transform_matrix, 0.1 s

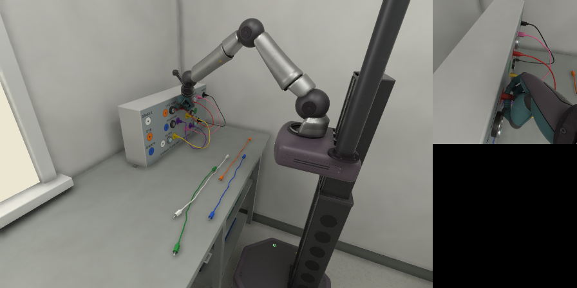R 730 -136 1063, 55 21 -81, -6 -96 -29, 0, tips 13 38 103, 18 61 108, 7 45 63, -10 43 56, -22 42 51. Base. Camera 74 862 1455, 34 -82 -45, -92 -40 4
matrix: 0.833 -0.058 0.550 0.730 -0.206 -0.956 0.211 -0.136 0.514 -0.289 -0.808 1.063; gripper: 0.000; thumb: 0.013 0.038 0.103; index: 0.018 0.061 0.108; middle: 0.007 0.045 0.063; ring: -0.010 0.043 0.056; little: -0.022 0.042 0.051
base: 0.000 0.000 0.000

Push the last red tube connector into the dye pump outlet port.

matrix: 0.830 -0.051 0.555 0.731 -0.201 -0.956 0.213 -0.135 0.520 -0.289 -0.804 1.063; thumb: 0.020 0.054 0.094; index: 0.023 0.039 0.094; middle: 0.007 0.045 0.064; ring: -0.010 0.042 0.058; little: -0.022 0.042 0.053
